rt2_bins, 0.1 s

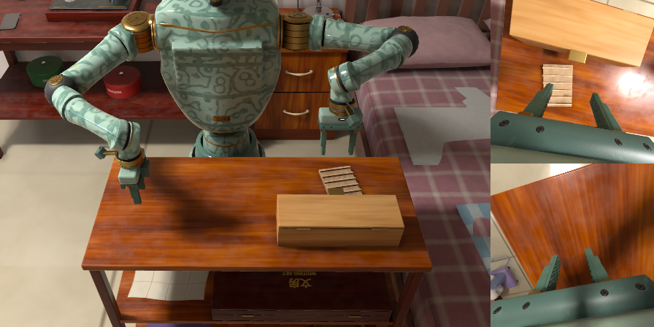R 538 -208 105, -1 1 -100, -100 2 1, 44. L 443 342 180, 21 0 -98, 0 -100 0, 66. Base. Camera 1443 115 1090, -72 -2 -69, -2 100 -1

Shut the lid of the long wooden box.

1 128 128 128 128 128 128 153 128 128 128 128 128 128 102 128 128 128
